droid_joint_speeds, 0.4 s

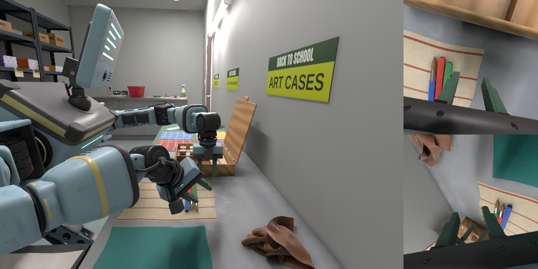R joints 132 69 -94 122 79 -43 -45, 561 -218 101, 58 50 -64, -73 -4 -69, 42. L joints 133 5 -93 65 98 -91 -30, 599 6 54, 0 0 -100, 100 1 0, 42. Torso joints 276. Base. Camera 524 -751 398, 7 97 -23, 100 -6 2

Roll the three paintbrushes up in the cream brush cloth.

[0.16, -0.43, -0.09, -0.30, 0.23, -0.50, 0.21, 0.62, 0.02, 0.00, -0.02, 0.00, 0.02, 0.01, 0.00, 0.62, -0.002, 0.000, 0.000, 0.000]
